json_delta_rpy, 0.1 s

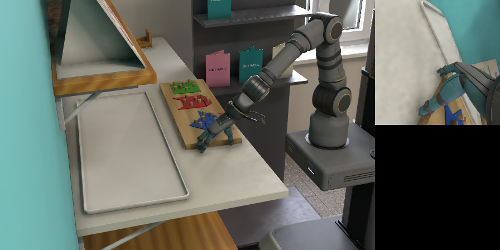R 500 99 16, 2 -27 -96, 100 6 0, 81, tips 12 -10 103, 20 89 104, 6 90 105. Base. Camera 905 1350 736, -22 -87 -44, -97 26 -3

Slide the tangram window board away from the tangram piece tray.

{"arm": {"position": {"x": -0.2, "y": -2.8, "z": 0.1}}}
